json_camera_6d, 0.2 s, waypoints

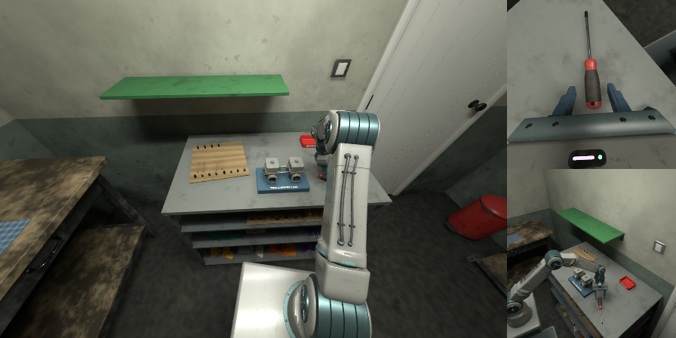R 370 16 839, 35 79 50, -53 61 -59, 55. Camera 672, 0 -69 -72
{"arm": {"position": [0.370, 0.016, 0.839], "rotation": [0.772, 0.056, -0.633, -0.529, 0.609, -0.591], "gripper": 0.055}}

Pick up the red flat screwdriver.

{"arm": {"position": [0.370, 0.027, 0.847], "rotation": [0.776, 0.051, -0.629, -0.522, 0.612, -0.595], "gripper": 0.055}}
